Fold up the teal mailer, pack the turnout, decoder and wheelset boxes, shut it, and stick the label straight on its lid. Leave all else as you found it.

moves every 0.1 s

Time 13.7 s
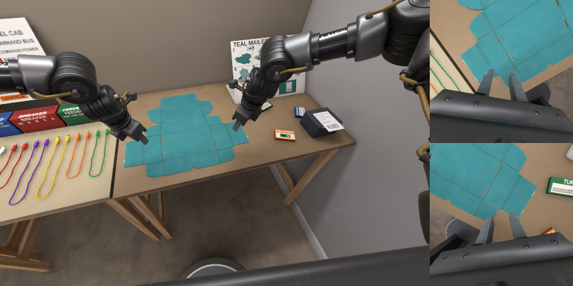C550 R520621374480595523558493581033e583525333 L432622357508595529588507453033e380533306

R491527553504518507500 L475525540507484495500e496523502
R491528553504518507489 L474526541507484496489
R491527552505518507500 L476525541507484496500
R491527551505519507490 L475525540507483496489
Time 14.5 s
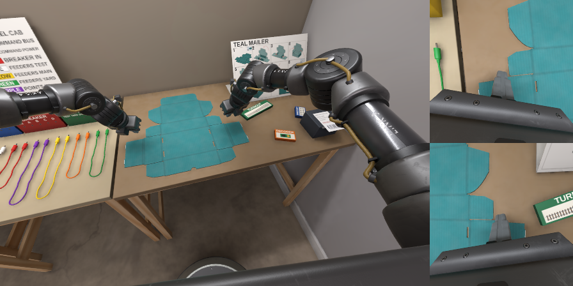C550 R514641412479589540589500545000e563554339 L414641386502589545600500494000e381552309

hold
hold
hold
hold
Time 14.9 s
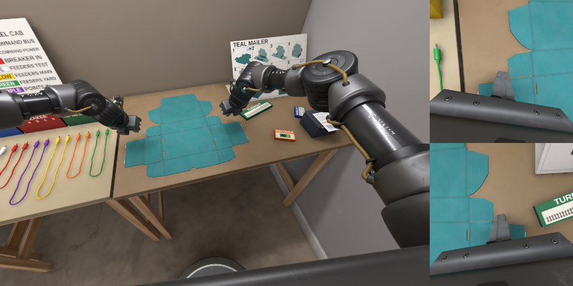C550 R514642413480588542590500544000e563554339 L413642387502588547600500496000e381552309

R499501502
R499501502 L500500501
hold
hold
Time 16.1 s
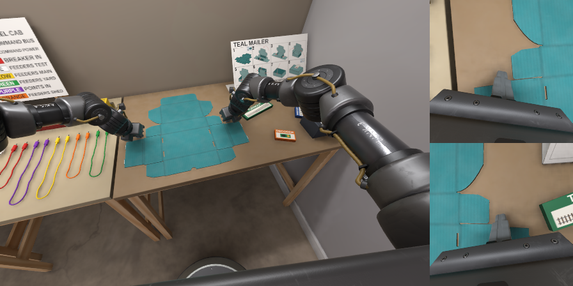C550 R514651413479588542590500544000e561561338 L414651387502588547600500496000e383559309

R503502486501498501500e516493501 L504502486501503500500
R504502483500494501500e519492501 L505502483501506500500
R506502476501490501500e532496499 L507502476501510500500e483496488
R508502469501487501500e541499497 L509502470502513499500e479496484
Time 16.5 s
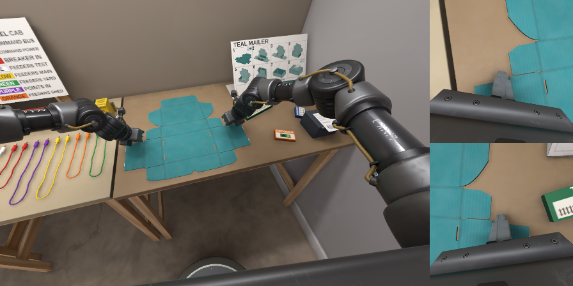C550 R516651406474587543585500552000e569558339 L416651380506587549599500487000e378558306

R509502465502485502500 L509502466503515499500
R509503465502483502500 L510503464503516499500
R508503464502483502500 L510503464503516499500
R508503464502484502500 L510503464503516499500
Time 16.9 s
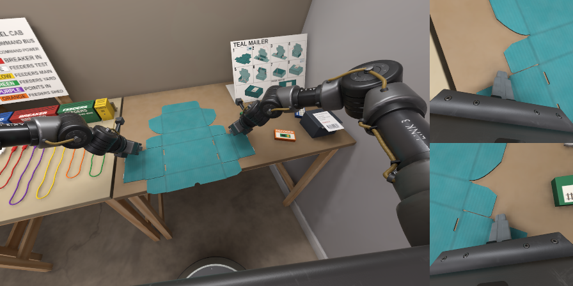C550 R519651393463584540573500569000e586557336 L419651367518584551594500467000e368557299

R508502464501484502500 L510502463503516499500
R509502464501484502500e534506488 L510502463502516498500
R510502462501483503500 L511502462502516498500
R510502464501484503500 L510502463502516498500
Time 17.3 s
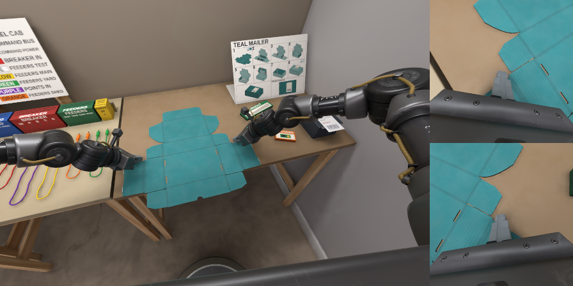C550 R522651380452581533556500583000e599559331 L423651354530581551586501448000e361559289

R507502475500489502500 L508502474500511499500
R503502488 L503503487
R500502497500499500500
hold
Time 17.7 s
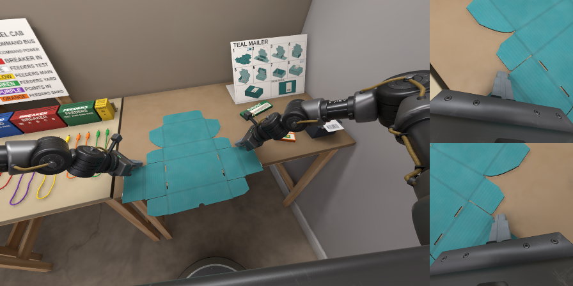C550 R523651375449580530551500586000e604559330 L424651350534581549582501443000e358560286

hold
hold
R494486496 L498485504
R487472490499500500518 L496470508500501499516e496479497
R477471484501499502500 L495469512504504496500
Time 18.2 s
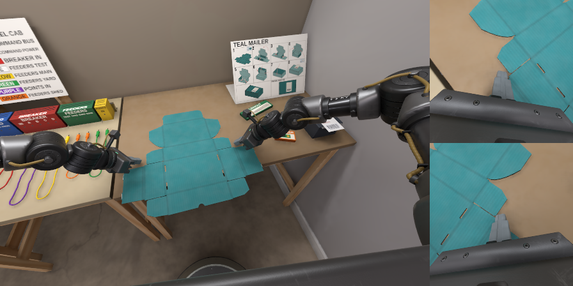C550 R521646373449581530551500586000e604555329 L424646351534581548582500442000e357555285

R471486478502498503535 L495484508506508492531
R463496473502497504500e485505506 L495493510508510489500
R457499471502497504530e481507508 L494496513509511488521
R455500469502497504500e478508509 L493497515510511489500
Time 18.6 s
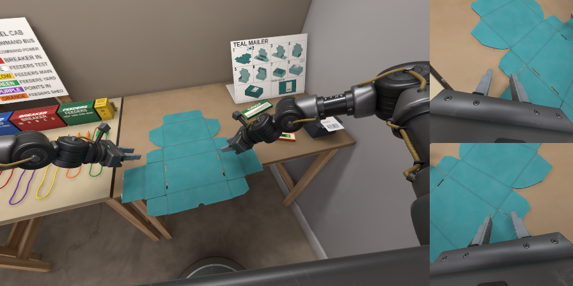C550 R507642364444577530548500588049e599556332 L422641355550571550574496433045e354557280

R456500468502497504519e476513508 L493496516510510489518
R457499467502497504500e473512508 L493494517510510489500
R457499467502497505519e471514507 L493494517510510488518
R455499468502497505500e468514507 L492495517510511488500
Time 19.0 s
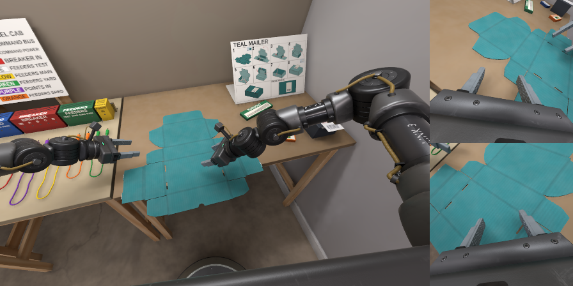C550 R490642351439573530545500590082e589561335 L419639362566555550563496422077e353563279

R456500468502497504521e467515506 L492496517509510489518
R456499469502497504500e465514505 L492494517509510489500
R459501469502498504512 L493495516509510489517
R465506474502498504500 L493495517510511489500
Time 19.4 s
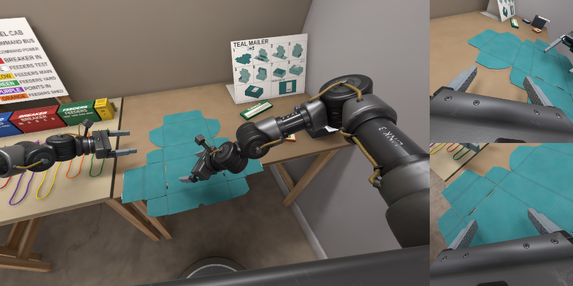C550 R475642340435570530541500591109e575566337 L416637368579540546552497415101e357571282

R474512480 L494496516509510489500
R485511489501499502500 L496497510506506493500
L499499504
hold
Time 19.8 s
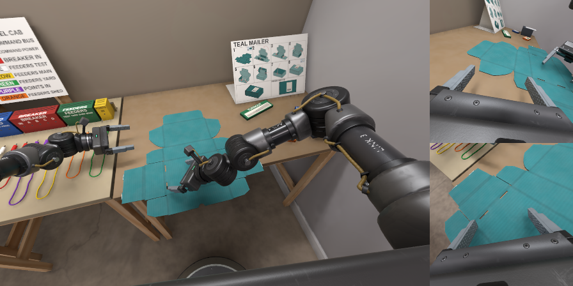C550 R466646333432567530540500592110e569573336 L414636373588526540542500409110e363579286

L501499499500500500500
hold
hold
hold
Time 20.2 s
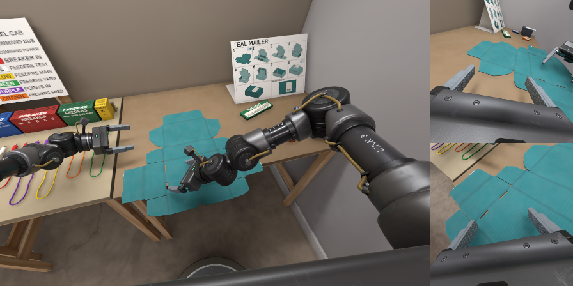C550 R466646333432567530540500592110e569573336 L414636373588526540542500409110e363579286

hold
R501499499 L501499498
R501499499
hold
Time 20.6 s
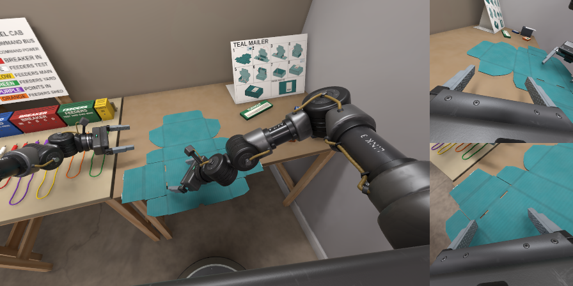C550 R466645333432567530540500592110e569573336 L414636373588526540542500409110e363579286

hold
R500505500
R499511499
R499515499
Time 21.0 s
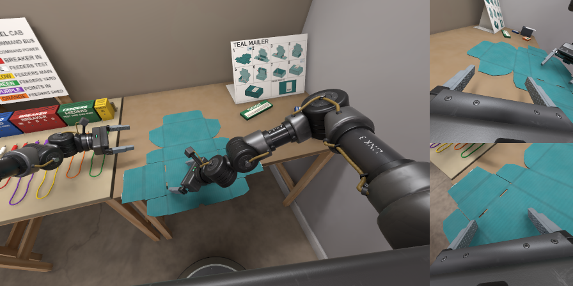C550 R466648333432567530540500592110e569574336 L414636372588526540542500409110e363579286

R499514500501500500500
R500508500507500502500
R500503499515500504500e504521493
R501502498519500504500
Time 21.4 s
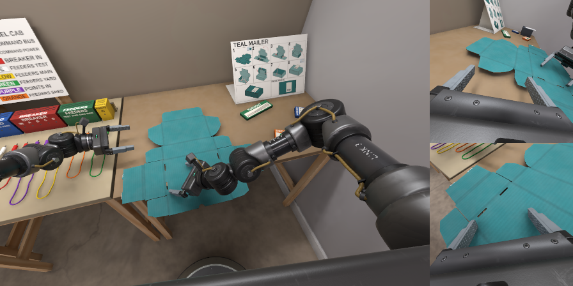C550 R465649333429559537540491591110e570581334 L414636373588526540542500409110e363579286

R501502498521500504500
R501502499521501504500e505546480
R501502499521501504500e503550476 L503500501
R502502499520501503500 L516500505500503500500
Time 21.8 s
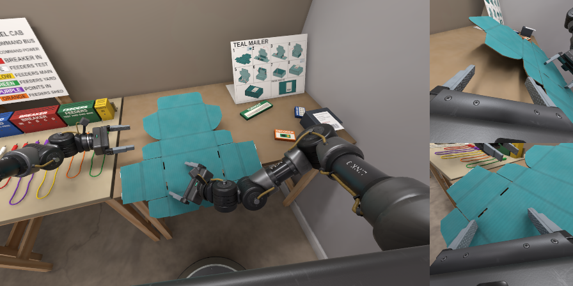C550 R465648332425543550541472587110e572596328 L414636373588526540542500409110e363579286

R502502500520501503500 L531500509500506500500
R501503501514501502500 L542501513500508500500
R501503503 L544501513500508500500
L543500512500508500500
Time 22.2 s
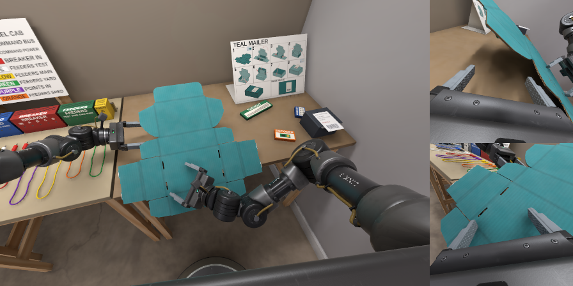C550 R466648331423530557543458580110e571605322 L428636376591526532533500406110e370580294

L542498511500508500500
L536492506500507500500
R500504504499501498500 L529486500500505500500
R500506505494501497500 L517488496499504501500
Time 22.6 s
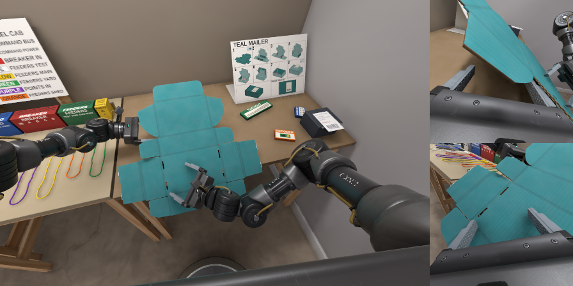C550 R465648331424531556543459580110e571605322 L444632378594526523523501403109e377579301

R499508506488501495500 L508494495499503503500
R500509506484501494500 L504501497498504504500
R501511507482501494500 L504504498498506505500
R501512506481500495500 L504507499498506505500
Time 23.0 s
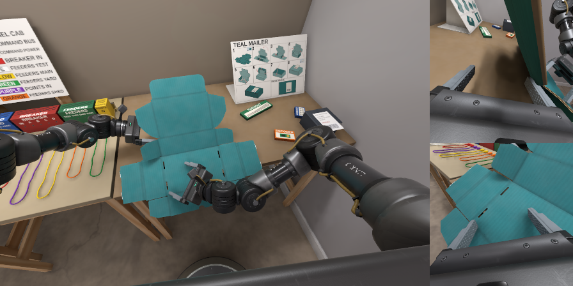C550 R465648332426543551541469586110e572597328 L445632377594531517518501402109e378575304

R502513505480500495500 L504508499499504504500
R502514505480500494500 L505509500499503503500
R503514504480500493500 L505510499498503503500
R503514504480500493500 L506511498498503502500
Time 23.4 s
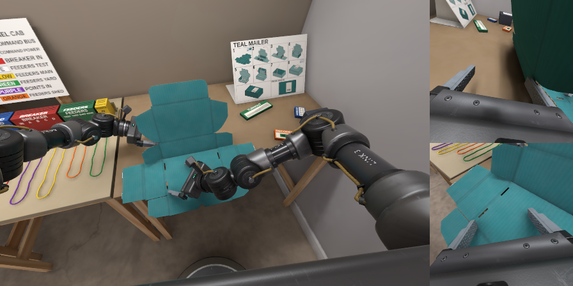C550 R465649333429559538540490591110e572587332 L447636376593536511511501401109e381575306

R503514503481500494500 L506511497499503502500
R503514502487500495500 L507506494499503501500
L508499491499504501500
L508495489499503500500
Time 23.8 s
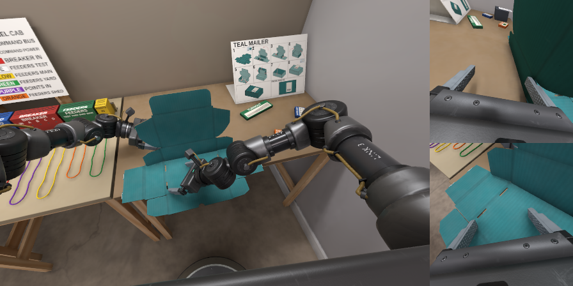C550 R465650334431566530540500592110e571581334 L449638373592538506506501400109e383575307

L508494489499503500500
L507495489
L507494490
L506495493
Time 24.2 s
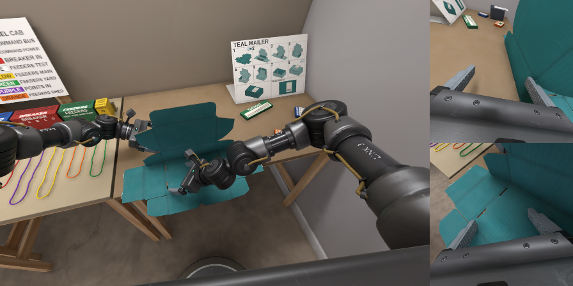C550 R465650334431566531540499592110e571581334 L451636369592538505505501400109e381571306

hold
hold
hold
hold
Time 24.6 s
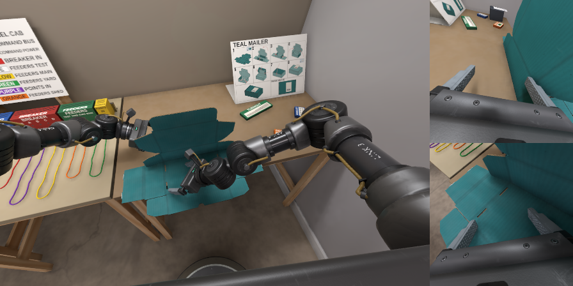C550 R465650334431566530540500592110e571581334 L451635368592538504504501400109e380570306

L489509512499497498500
L477517522499493497500
L466526520500490496500
L461528511500488496500
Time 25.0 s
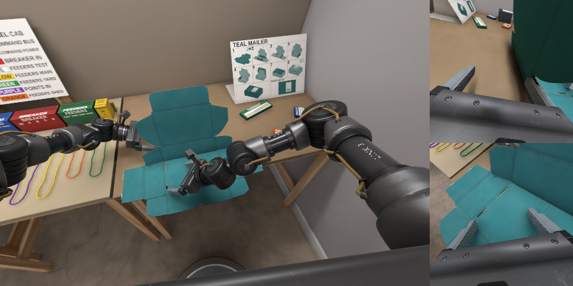C550 R465650334431566530540500592110e571581334 L442641374593534513513500401109e381578305

L457524500499488503500
L460514493498490510500
L476500484498494510500
L494491478
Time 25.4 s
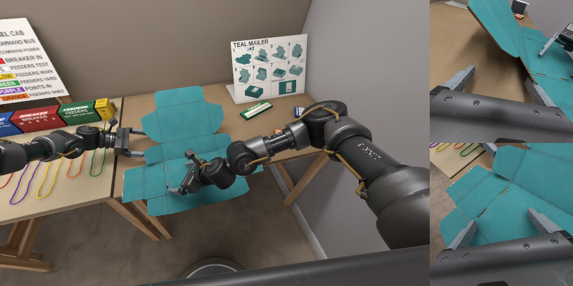C550 R465650334431566530540500592110e571581335 L431645370587543523525500403109e373576299

L509485476
L516485479
L523487484
L528490491
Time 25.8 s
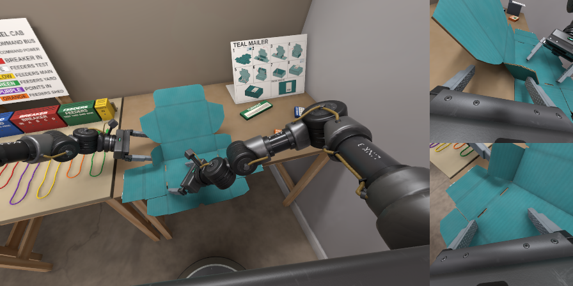C550 R465650334431566530540500592110e571581335 L438639363587543523525500403109e366567295

L532494498
L532498502499500501500
L527506497498500507500
L520514488496500513500e506487508
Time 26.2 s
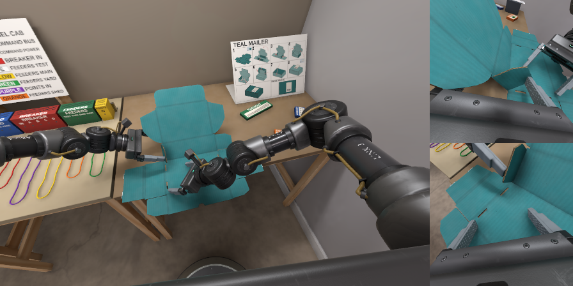C550 R465650334431566530540500592110e571581334 L449639361585548522525500403110e368565298

L516518482496501515500
L514519481496500513492
L512518482498500508500e503500503
L512517480499500504468e500508499
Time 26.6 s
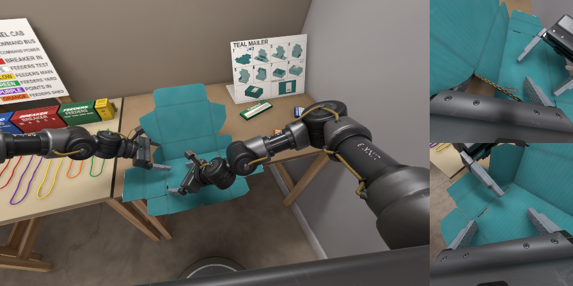C550 R465650334431566530540500592110e571581335 L454646353577561520525500403096e370562300

L510512478
L509506477
L506502485
L503503493
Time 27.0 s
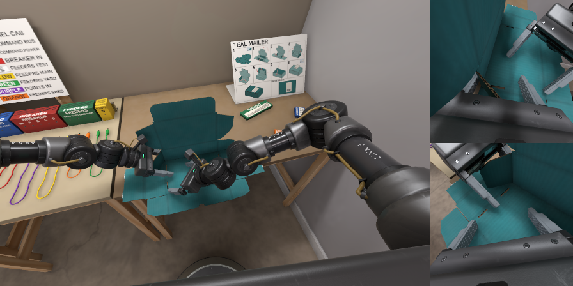C550 R465650334431566530540500592110e571581335 L456648346576562521526501403079e368564298

L501505500501501500500
L501509501503501501500e500509498
L500511501504501501500e499513496
L500511500504500501500e498513495
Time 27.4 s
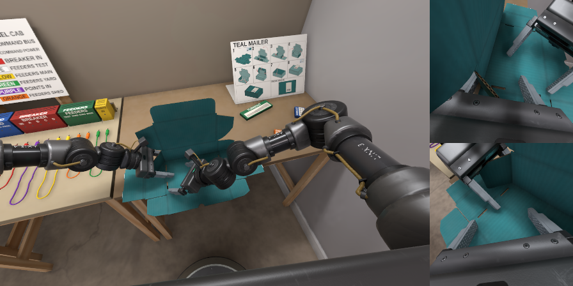C550 R465650334431566530540500592110e571581335 L457650347576561523525505403078e368567297

L499509500e499509497
L499510500501500502500
L498510501
hold
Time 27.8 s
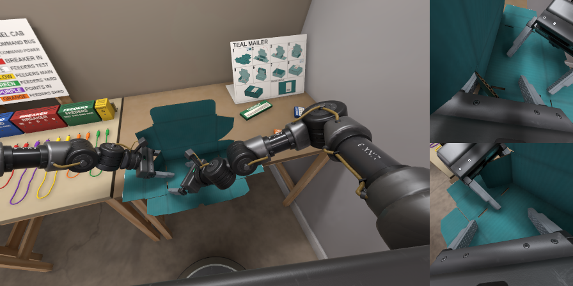C550 R465650334431566530540500592110e571581335 L457649347576560523525506403078e367568297

hold
R502510499497500498494e497498501
R505498494498500498500
R507485488499501498469
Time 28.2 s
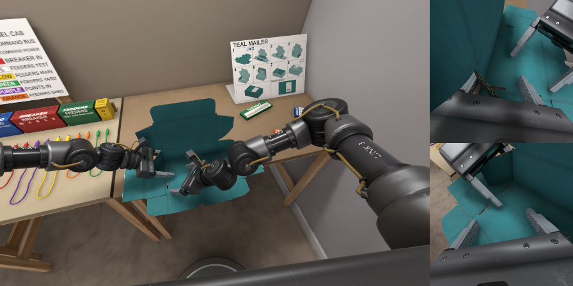C550 R466650333432567530540500592104e571580335 L457649347576560523525506403078e367568297

R508481480499502498500
R511487473499502497464
R514496466498502497500
R515498465498502497465
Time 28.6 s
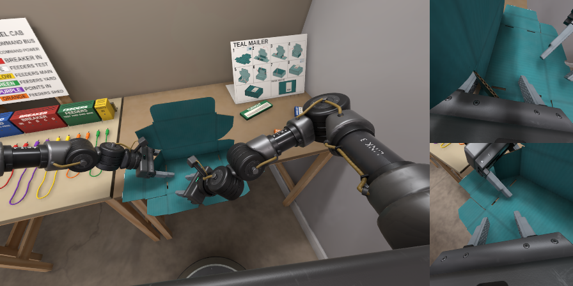C550 R471644320435569531543500590047e570577336 L457649347577560523525505403078e368568296

R515500464497503496500e481492504
R515501464496503495468e468484505
R516505461493504493500e446471504
R517511460490505491484e431466501
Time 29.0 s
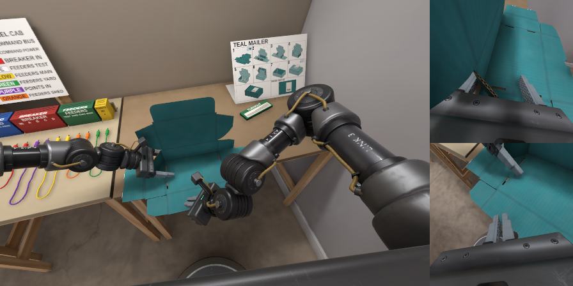C550 R476645307440574529546503589006e559572337 L457649347577560523525505403078e367568296

R513524473491505491500e452490497
R507536488494504493500e487522494
R504531498e507528495
R503515501
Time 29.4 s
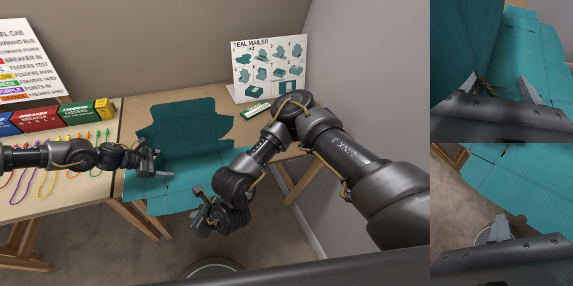C550 R480656300448582525551506586000e550575335 L457649346577560523525505403078e367568296

hold
hold
hold
hold
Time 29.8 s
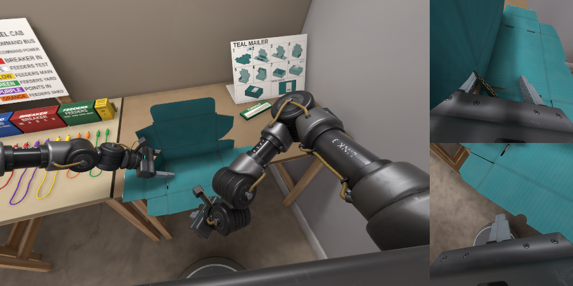C550 R480656300448582525551506586000e551575335 L457650347577560523525505403078e368568296

R497500506499501500500
R495498510
R495488512
R497477509
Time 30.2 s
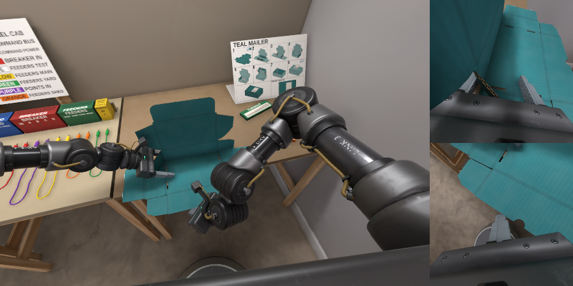C550 R479653302448582525552507585000e550573336 L457650347577560523525505403078e367568296

R496470513
R495471518
R494473524
R495477528
